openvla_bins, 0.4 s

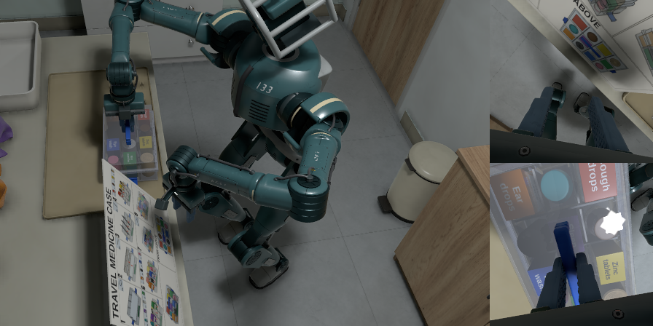R -354 -107 1458, -9 64 76, 98 -8 18, 13. L -162 128 1275, -9 63 77, -69 -60 40, 44. Base. Camera 2008, 9 -63 -77

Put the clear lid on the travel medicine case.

127 128 129 129 127 128 59 128 128 128 128 128 128 101 128 128 128
